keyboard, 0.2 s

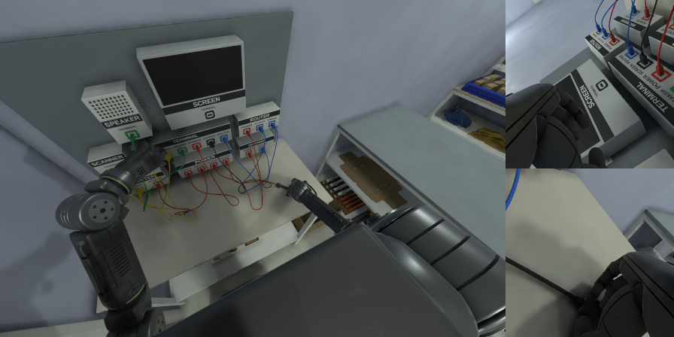R 182 727 429, -16 98 8, 47 1 88, 14, tips 14 21 91, 14 58 92, 6 37 62, -8 34 56, -18 33 50. L -294 337 325, -46 18 87, -88 0 -47, 14, tips 14 -21 90, 14 -58 91, 5 -37 62, -8 -34 55, -18 -33 50. Base. Head -25 52. Camera 1576, 0 79 61, 100 0 0

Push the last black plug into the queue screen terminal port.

R> x4 index 1 -2 0
